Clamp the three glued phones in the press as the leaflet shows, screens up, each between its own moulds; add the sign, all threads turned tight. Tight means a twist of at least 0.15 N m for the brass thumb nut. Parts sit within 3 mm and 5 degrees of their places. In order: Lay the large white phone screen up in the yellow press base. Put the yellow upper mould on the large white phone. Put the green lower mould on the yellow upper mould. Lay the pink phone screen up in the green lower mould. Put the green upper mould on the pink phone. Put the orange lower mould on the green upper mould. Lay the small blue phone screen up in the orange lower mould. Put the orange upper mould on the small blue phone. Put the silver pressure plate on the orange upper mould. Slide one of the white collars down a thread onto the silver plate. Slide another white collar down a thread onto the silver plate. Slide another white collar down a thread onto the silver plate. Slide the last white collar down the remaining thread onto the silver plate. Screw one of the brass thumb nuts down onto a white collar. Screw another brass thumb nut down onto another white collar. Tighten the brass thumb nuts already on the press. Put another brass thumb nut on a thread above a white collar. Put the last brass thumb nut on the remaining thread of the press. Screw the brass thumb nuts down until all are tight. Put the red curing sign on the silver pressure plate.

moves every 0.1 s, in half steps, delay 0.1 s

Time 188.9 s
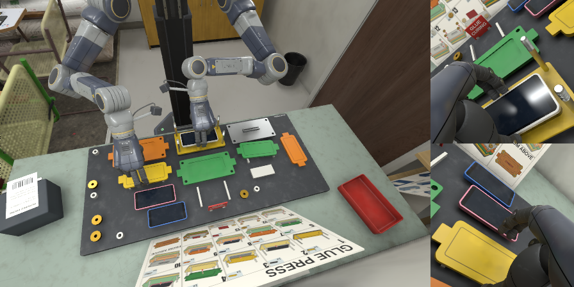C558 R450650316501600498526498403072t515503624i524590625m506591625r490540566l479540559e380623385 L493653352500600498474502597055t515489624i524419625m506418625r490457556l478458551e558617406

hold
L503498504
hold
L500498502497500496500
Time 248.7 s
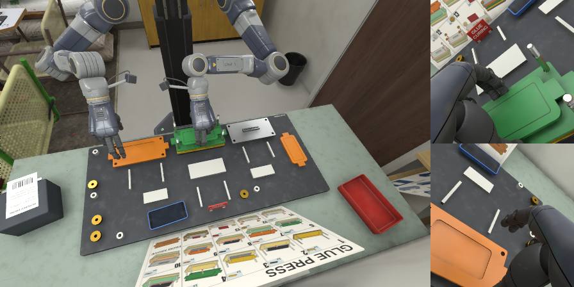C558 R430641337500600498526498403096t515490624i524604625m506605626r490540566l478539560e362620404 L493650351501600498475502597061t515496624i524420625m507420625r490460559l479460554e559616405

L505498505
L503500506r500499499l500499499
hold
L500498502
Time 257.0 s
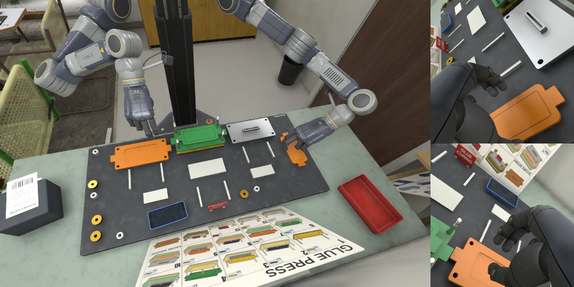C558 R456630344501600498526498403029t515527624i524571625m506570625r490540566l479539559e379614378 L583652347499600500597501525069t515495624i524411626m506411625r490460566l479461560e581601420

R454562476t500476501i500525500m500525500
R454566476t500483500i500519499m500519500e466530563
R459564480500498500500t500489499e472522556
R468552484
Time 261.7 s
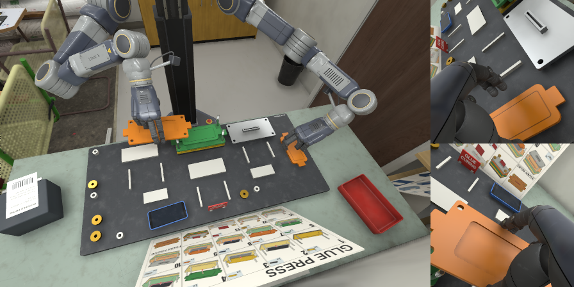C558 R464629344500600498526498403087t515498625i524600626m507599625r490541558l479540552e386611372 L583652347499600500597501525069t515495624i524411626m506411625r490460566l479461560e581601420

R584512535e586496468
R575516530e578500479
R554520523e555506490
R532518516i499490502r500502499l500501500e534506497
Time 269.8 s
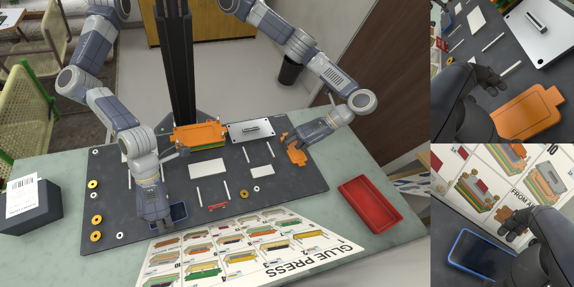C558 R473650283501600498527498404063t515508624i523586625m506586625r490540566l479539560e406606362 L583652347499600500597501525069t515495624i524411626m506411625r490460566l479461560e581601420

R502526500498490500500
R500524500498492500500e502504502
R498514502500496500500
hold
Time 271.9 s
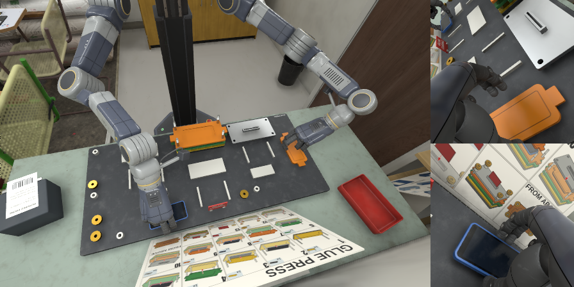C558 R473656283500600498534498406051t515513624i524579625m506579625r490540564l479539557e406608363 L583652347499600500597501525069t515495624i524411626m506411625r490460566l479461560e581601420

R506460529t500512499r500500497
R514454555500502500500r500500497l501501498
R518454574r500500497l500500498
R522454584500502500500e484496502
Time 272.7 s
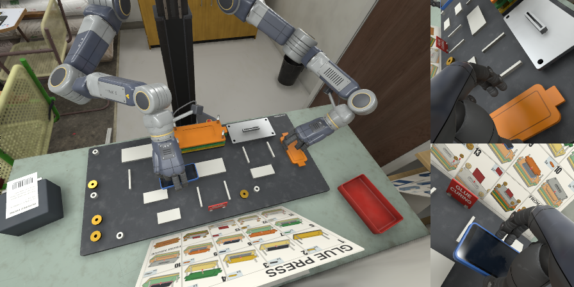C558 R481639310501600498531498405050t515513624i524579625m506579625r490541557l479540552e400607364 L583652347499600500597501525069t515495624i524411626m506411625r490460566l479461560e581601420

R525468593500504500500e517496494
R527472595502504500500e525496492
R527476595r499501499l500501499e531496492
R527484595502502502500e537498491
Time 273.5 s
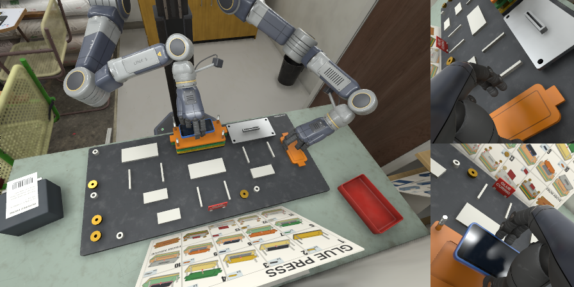C558 R493634350501600497526497403050t515513624i524579625m506579625r490542556l478542551e411608362 L583652347499600500597501525069t515495624i524411626m506411625r490460566l479461560e581601420

R502552518e498526512
R499540506
R498520500
hold
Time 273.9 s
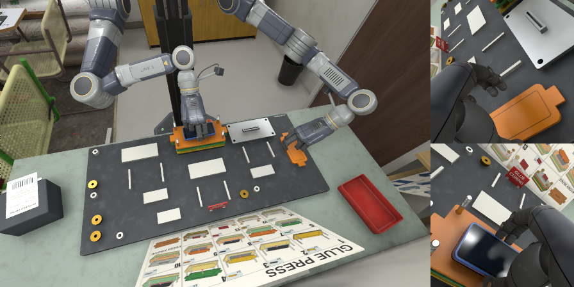C558 R493644353500600498526498403050t515513624i524579625m506579625r490542556l478542551e412613365 L583652347499600500597501525069t515495624i524411626m506411625r490460566l479461560e581601420

hold
R498500502497502505500t502513499i499494500r500501500
R500502502491504509500
R502502502490502512500
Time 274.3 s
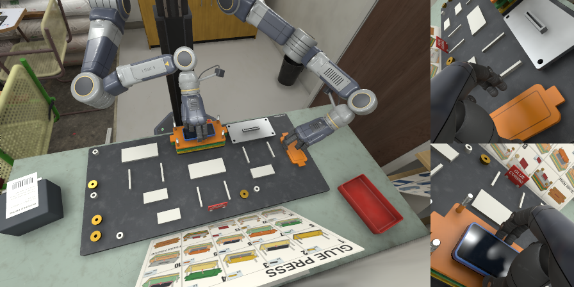C558 R493645353498600496525497403050t516513625i524579626m506579625r490543556l478542551e412613365 L583652347499600500597501525069t515495624i524411626m506411625r490460566l479461560e581601420

R500500502491502509500
R498498502495502505500
R498500502496500503500
R499500504
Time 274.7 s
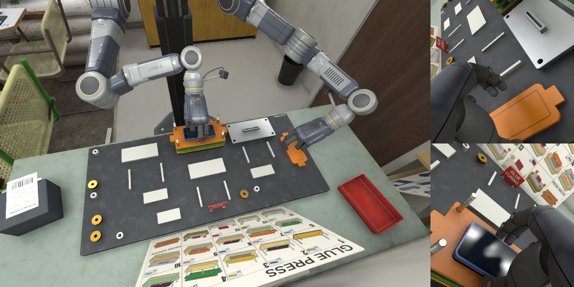C558 R494645353492599491524493403050t516514625i524579626m506579625r490543556l478542551e417612364 L583652347499600500597501525069t515495624i524411626m506411625r490460566l479461560e581601420

R501500506
R501500506
hold
R498502502504502501500
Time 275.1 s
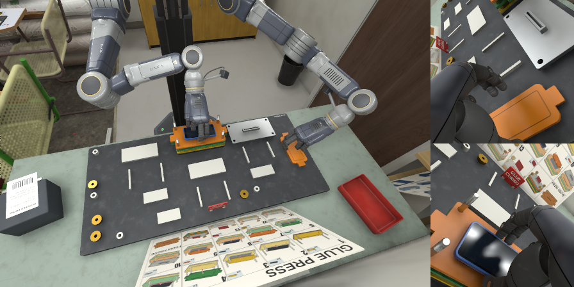C558 R494645353492599490524493403050t516514625i524579626m506579626r490543556l478542551e417612364 L583652347499600500597501525069t515495624i524411626m506411625r490460566l479461560e581601420

R498504502508502501500
R498502500506500501500
R498502500504500501500
R498502500502500500500
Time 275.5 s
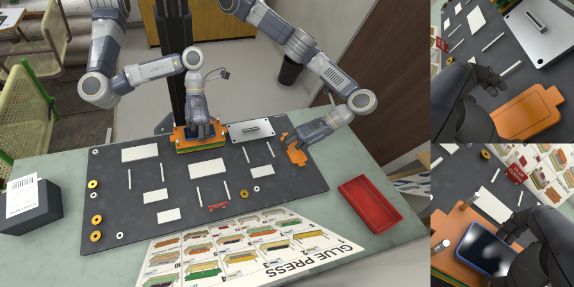C558 R494646354490599495524498403050t516514625i524579626m506579626r490543556l478542551e418612364 L583652347499600500597501525069t515495624i524411626m506411625r490460566l479461560e581601420

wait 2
Rt500506499i500496499m500497499
R498498500t500499500i500499500m500499500
Rt500498500i500502500m500502500
Rt500498500i500503500m500503500
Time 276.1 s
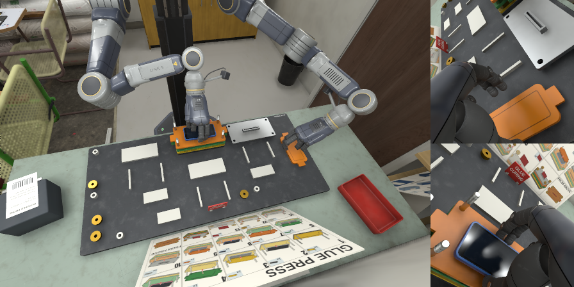C558 R494646353491599496524498403052t516513624i524579625m506580626r490543556l478542551e418612364 L583652347499600500597501525069t515495624i524411626m506411625r490460566l479461560e581601420

R496492503t500497500i500504500m500504500
R496486503t500496500i500504500m500504500r500499502l500499501
R498490502r500500504l501497503
Rt500499500r500499503l501498505
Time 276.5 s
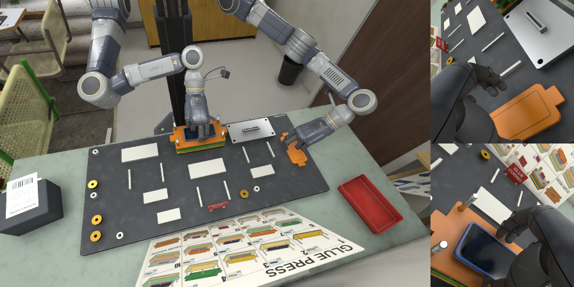C558 R494644353491599496524498403059t516509625i524584626m506584626r490543556l478542551e418612363 L583652347499600500597501525069t515495624i524411626m506411625r490460566l479461560e581601420

Rr500498506
Rl500500502
Rr500501503l500500503
Rr500500502
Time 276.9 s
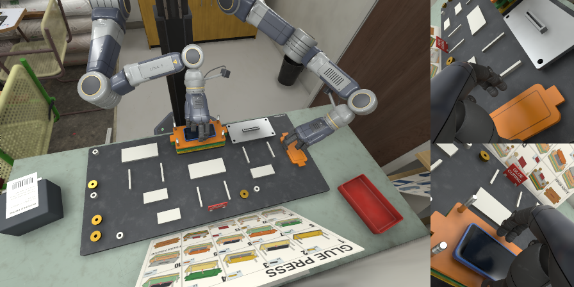C558 R494644354491599496524498403062t516508625i524585626m506585626r490540563l479539556e418611363 L583652347499600500597501525069t515495624i524411626m506411625r490460566l479461560e581601420

Rr500500502
R496500501l500500502
hold
Rl501500501
hold
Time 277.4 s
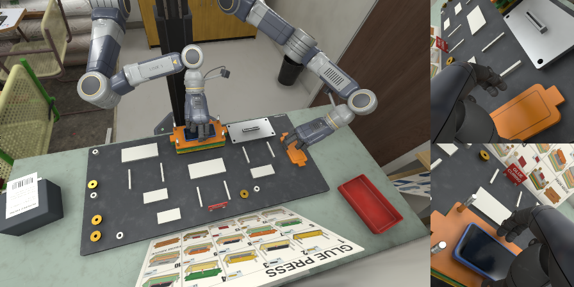C558 R494644353491599496524498403062t516508625i524585626m506585626r490541566l479539559e418612363 L583652347499600500597501525069t515495624i524411626m506411625r490460566l479461560e581601420

hold
R496502501501500494500
R496506499504498487500e473508506
R496508499504498487500t499500500 L496498503
R496506501503498490500
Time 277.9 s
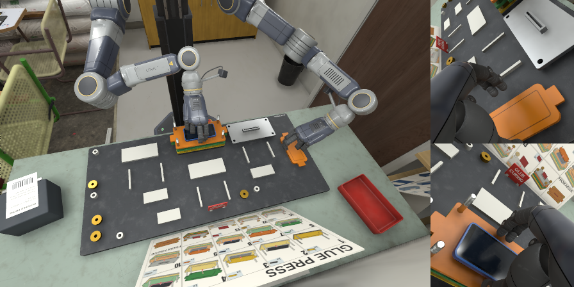C558 R494645353496600498524499403062t516508625i524585626m506585626r490541566l479539559e415613364 L583652347499600500597501525069t515495624i524411626m506411625r490460566l479461560e581601420

hold
R498498500502500498500
hold
hold
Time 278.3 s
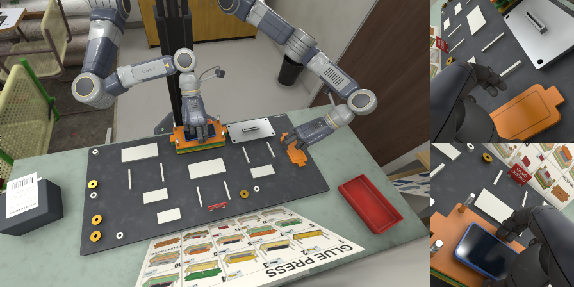C558 R494646353500600499525499403062t515508624i524585626m506585626r490541566l479539559e412614365 L583652347499600500597501525069t515495624i524411626m506411625r490460566l479461560e581601420

Rt500504500i500496500m500496500
Rt500505500m500495500
Ri500496500m500495500
Rt500504500i500495500m500495500
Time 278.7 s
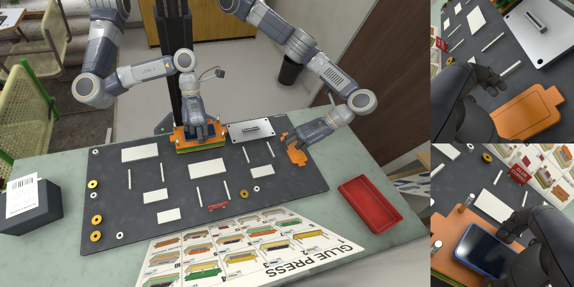C558 R494646353500600499525499403055t515512625i524581626m506581626r490541566l479539559e412614365 L583652347499600500597501525069t515495624i524411626m506411625r490460566l479461560e581601420

Rt500504500i500495500m500494500
Rt501500500i500500499m500499500
Rt501505500i500499500m500498499l500500499
Rt501510499i499497500m500497499r500500497l500500497
Rm500496499
Rt500510499i500495499m500495499r500500497l501500497
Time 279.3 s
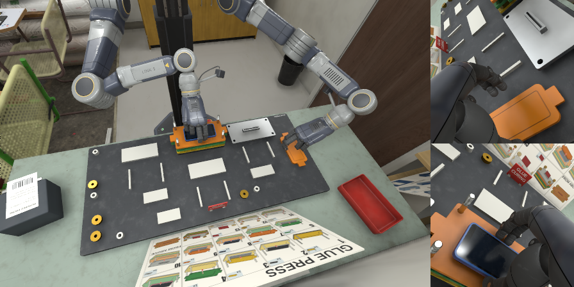C558 R494646353500600499525499403051t515513625i524579626m506579626r490541565l479539558e412614365 L583652347499600500597501525069t515495624i524411626m506411625r490460566l479461560e581601420

Rt500509499m500494499r500500497l501501498
Rl501501498
Rr500500497l500500498
hold
R496500501r500501497l500500498
R492500499500498500500
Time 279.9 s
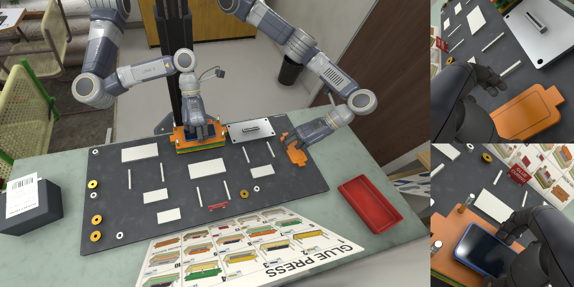C558 R494646353500600499525499403051t515513624i524579625m506578626r490541559l479540554e412614365 L583652347499600500597501525069t515495624i524411626m506411625r490460566l479461560e581601420

hold
R494500503r500501498l500501499
hold
R498500502
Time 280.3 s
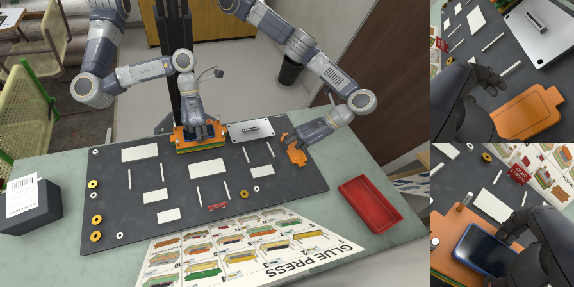C558 R493646353500600499526499403050t515513624i524578625m507578626r490542557l479540552e411614365 L583652347499600500597501525069t515495624i524411626m506411625r490460566l479461560e581601420

hold
R498500500
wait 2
R498498500t500507499i499497500m500496499l500501500
Rt500502500i500499500m500499500l500501500
R498498502t500499500i500501500m500501500l500499500
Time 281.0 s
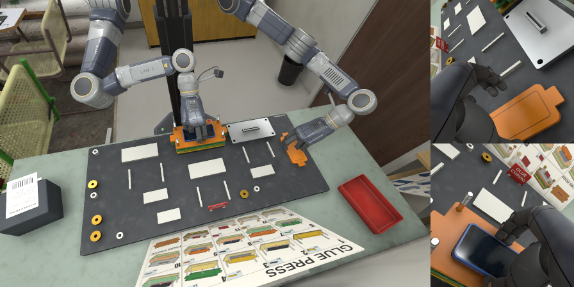C558 R493646353500600499526499403050t515513624i524578625m507578625r490542556l478542551e411614365 L583652347499600500597501525069t515495624i524411626m506411625r490460566l479461560e581601420

R498498502t500498500i500502500m500502500l500499500
R498492502t500497500i500504500m500504500
R498486502t500496500i500505500m500505500
Rt500497500m500505500r500500503l500500503
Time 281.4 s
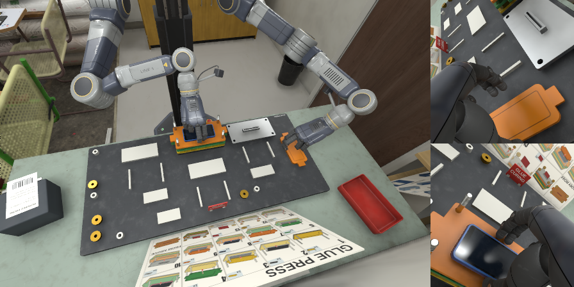C558 R493645353500600499525499403056t515510624i524581625m507582626r490542556l478541551e411614365 L583652347499600500597501525069t515495624i524411626m506411625r490460566l479461560e581601420

Ri500503500r500499503l501499503
Rr500498507l501499506
Rr500500504
Rr500500503l500499504
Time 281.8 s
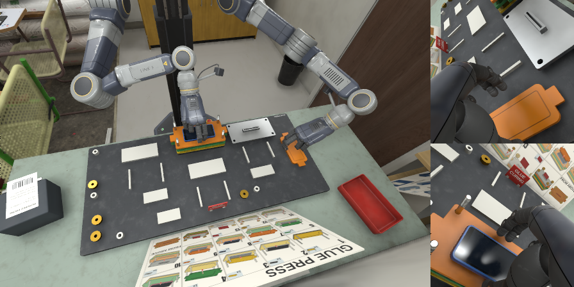C558 R493644353500600499526499403062t515508624i524585625m507585626r490541562l479540556e412614365 L583652347499600500597501525069t515495624i524411626m506411625r490460566l479461560e581601420

R498506502r500500502l500500502
R496512503500502500500r500499503
R496510503
hold
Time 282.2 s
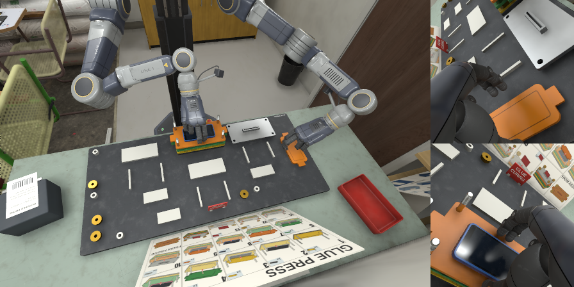C558 R493646353500600499525499403062t515508624i524585625m507585626r490540565l478539559e411614365 L583652347499600500597501525069t515495624i524411626m506411625r490460566l479461560e581601420

hold
R498498500t500505500i500495500m500496500
Ri500494500m500495500
Rt500505500m500495500
Rt500504500i500495500m500495500
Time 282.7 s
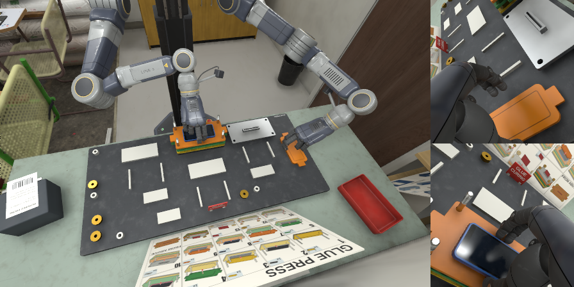C558 R493646353500600499525499403054t515512624i524581625m507582626r490540566l478539559e411615365 L583652347499600500597501525069t515495624i524411626m506411625r490460566l479461560e581601420

Rt500504500i500495500m500495500
Rt500501500i499500500m500499499
Rt501506500i499499500m500498499r500500499
Rt501510499i499497500m500497499r500500497l501500497
hold
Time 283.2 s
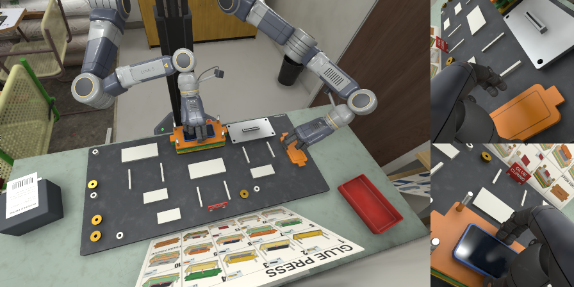C558 R493646353500600499525499403051t515513625i523579625m507579625r490540565l478539559e411615365 L583652347499600500597501525069t515495624i524411626m506411625r490460566l479461560e581601420

Rt500509499i500495499m500495499r500500497
Rr500500497l500500498
Rl500500498
Ri500495500r499500497l500501498
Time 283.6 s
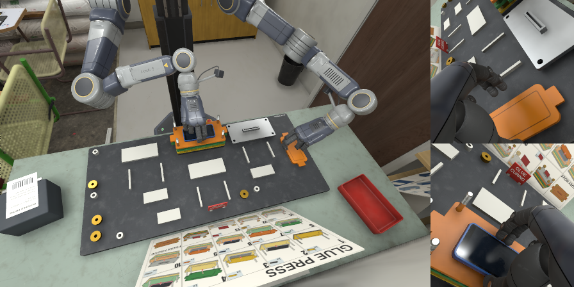C558 R493646353500600499525499403049t515514624i524578625m507579625r491540561l479540555e411615365 L583652347499600500597501525069t515495624i524411626m506411625r490460566l479461560e581601420

hold
R500500500i500496500r500501497l500501498
hold
R498502502t500507499i500497500m499498500r500501499l500501498
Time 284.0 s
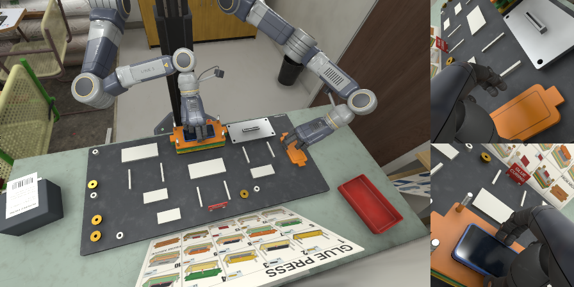C558 R493645353500600499525499403048t515514624i524578625m507578625r490541558l478541553e412614365 L583652347499600500597501525069t515495624i524411626m506411625r490460566l479461560e581601420

R499502504500500500500
Rt501509499i499495500m500496500r499502500
R498504500
hold
Rm500495499r500501499
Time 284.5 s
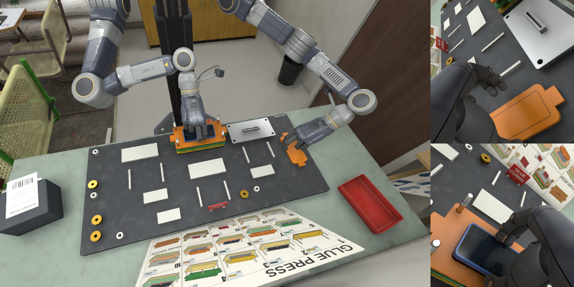C558 R493645353500600498525498403046t515515624i523576625m506577625r490543557l478542552e412614365 L583652347499600500597501525069t515495624i524411626m506411625r490460566l479461560e581601420

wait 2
Rt500505500i500499500m500498500
R498502502t500501500i500501500m500501500r500500501
Rt500499500i500502500m500502500
Rt500497500i500503500m500503500
R496496501t500496500i500504500m500504500
R496490501t500494500i500509500m500506500r500499501l500499501
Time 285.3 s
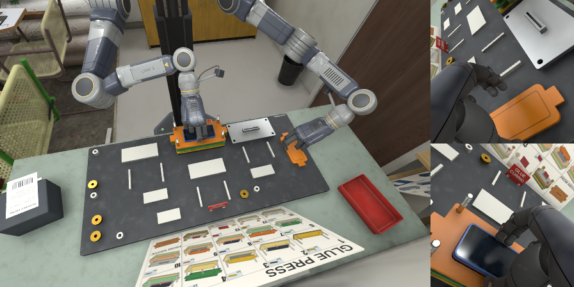C558 R493645353500600498525498403049t515514624i523576625m506579625r490543557l478542551e412614365 L583652347499600500597501525069t515495624i524411626m506411625r490460566l479461560e581601420

R498490502t500496500i500508500r500498503l500499504
Ri500505500r500500504l500499503
R498498502i500501500r500499505l501498503
Rr500499504l501498503
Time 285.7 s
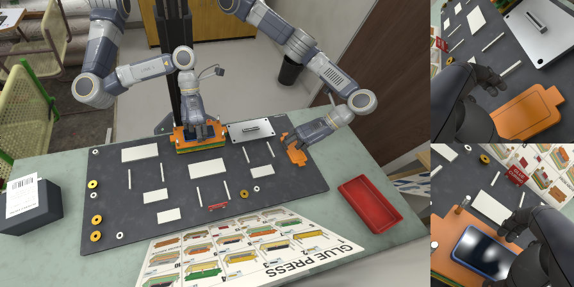C558 R493644353500600499525499403061t514509624i523586625m506584625r490542560l478540554e412614365 L583652347499600500597501525069t515495624i524411626m506411625r490460566l479461560e581601420

Rr500498503l501499503 L496500503
Rr500500502 L498512500
Rr500500502l500500502 L500524500
L498528500
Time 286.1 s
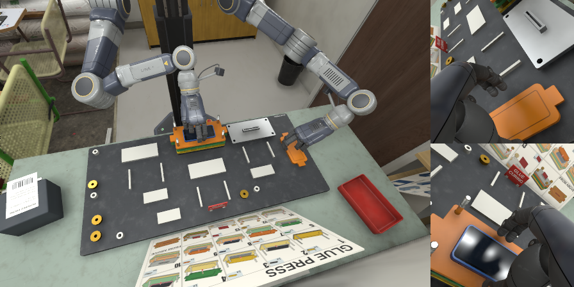C558 R493644353500600499525499403062t515508624i523586625m506585625r490540565l479539558e412614365 L583653347499600500597501525069t515495624i524411626m506411625r490460566l479461560e581601420

L498524500
L498514500
hold
hold
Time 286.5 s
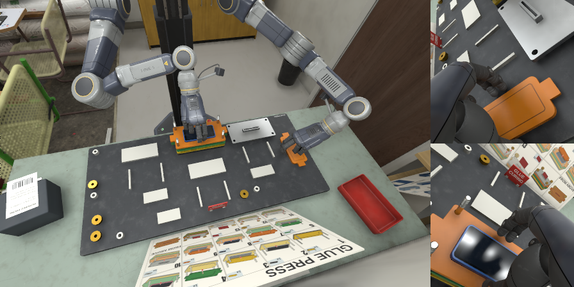C558 R493644353500600499525499403062t515508624i523586625m506585625r490541566l478538559e412614365 L583658347499600500597501525070t515495624i524411626m506411625r490460566l479461560e579603418

hold
Lt500495500i500503500m500504500
Lt500494500m500505500
Li500504500
L496498503t500494500i500503500m500505500
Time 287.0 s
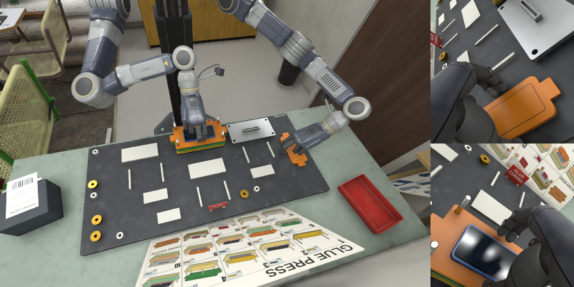C558 R493644353500600499525499403062t515508624i523586625m506585625r490541566l478538559e412614365 L584658347499600500597501525065t515494624i524413626m506413625r490460566l479461560e579603418

Lt500494500i500504500m500505500
Lt500499500i500504500m500505500
Li500504500m501500500
Lt500496500i500500499m500501500
Lt500491500i500501500m500502500r500500498l500500498
Lt500489500i499502500m500504500r500500497
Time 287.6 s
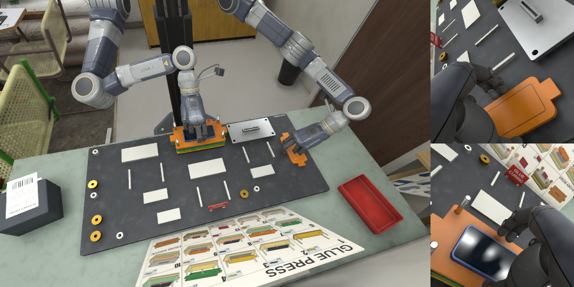C558 R493644353500600499525499403062t515508624i523586625m506585625r490541566l478538559e412614365 L583658347499600500597501525060t515492624i524417625m506417625r490460566l479461560e579603419

L498500502m500504499r500500497l501500497
Li500504500m500505499r500500497
Li500505500m500506499r500500497l501500498
Lr500500497l500500498
Lm500505499r500500497l500500498
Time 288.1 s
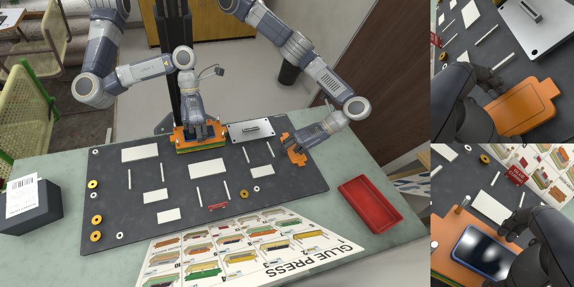C558 R493644353500600499525499403062t515508624i523586625m506585625r490541566l478538559e412614365 L583658347499600500597501525058t515490624i524417626m506417625r490460561l479461556e579603418

hold
Lt501490499r500499498l500499498
hold
hold
Li500504500r499499498l500499498
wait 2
Lr500498499
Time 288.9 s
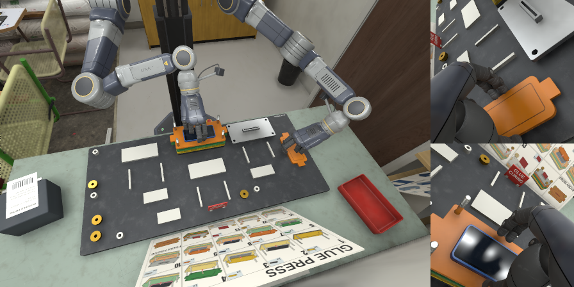C558 R493644353500600499525499403062t515508624i523586625m506585625r490541566l478538559e412614365 L583658347499600500597501525058t515490624i524417626m506417625r490459556l478459551e579603418

hold
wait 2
R495474497500504500500t500509500i500491500m500492500e505484491 L496486503500498500500
R490450487500510500500t500513500i500488500m500488500e508472485 L496474503500494500500
R475446465500516500500t500512500i500488500m500488500e496472486 L492468501500484500500
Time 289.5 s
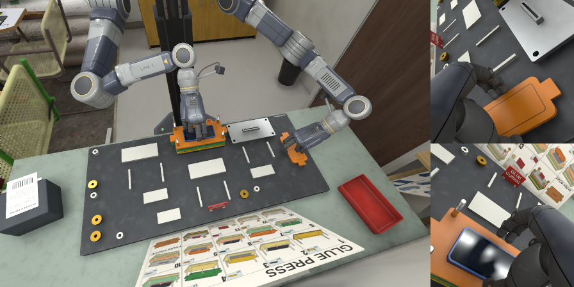C558 R493640352500600499522499403052t515513624i523580625m506580625r490541566l478538559e413613364 L583657347499600500596501526057t515490624i524417626m506417625r490457556l478459551e579603419

R457454441500520500500t501500500i500499500m500500501e479476491 L484472500500472500500
R447468427500522500500t501504500i500498500m500499500r500500499l501501499e467484497 L476476499498466500500
R445484421500522500500t500501500i500497500m500497500r500499500l500501500e464490501 L470480500498466500500t500492500i499505500m500505500
R444496417500524500500t500504500i500495500m500495500l500500501e466494503 L469482498500464500500t500494500i500505499m500505500
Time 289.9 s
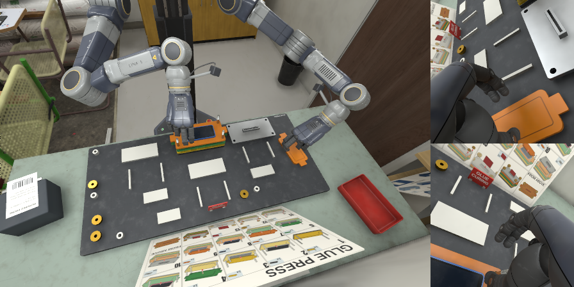C558 R484632338500600499507499400039t515520624i523574625m506574625r490541566l479539559e409607362 L580651346499600499589501546044t516481624i524421626m506422624r490457556l478459551e583606427

R452502430500520500500t500501500i500499500m500499500l500500501e474496504 L473488498500470500500t499498501i500506500m500504501r500503510l501502509
R475500465t500507499i500498499m500498499r500501499l501500499 L484494500500484500500t499499501i500505500m500504501
R493498493t500502500i500499500m500499500r500501500l501500500 Lt499498500i500504500m500504500
Rt500503500i500498500m500498500 Lt500496500i500505500m500505500
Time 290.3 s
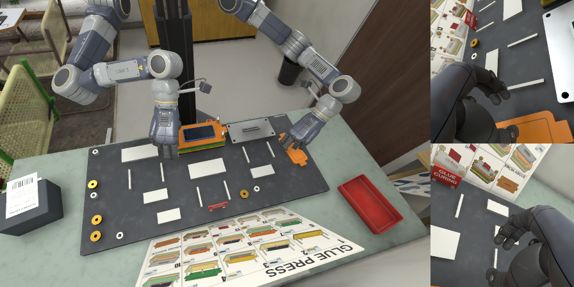C558 R476632326500600500496500400030t515525624i523570625m506570625r490540566l479539559e404606363 L575649346500600500579501561035t515477625i523428625m506427625r490460565l479461559e584609433

R498498502500500500500t500499500i500501500m500500501l500500501 L498498502t500496500i500505500m500505500
Ri501500500 Lt500496500i500505500m500505500
Rt500499500 Lt500496500i500505500m500505500
R496496499 L500496502500502500500t500509500i500491500m500491500
